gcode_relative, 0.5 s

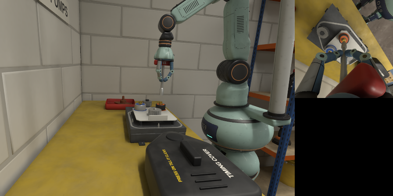R 329 -37 1089, 0 0 -100, -31 95 0, 6, tips 0 -11 145, 9 5 145, -10 6 146. Base. Camera 547 748 1161, -18 -96 -21, -98 17 5

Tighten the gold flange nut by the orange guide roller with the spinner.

G91 G1 X-0.6 Y-0.2 Z-22.0 A0.0 B0.0 C0.0 S4.6
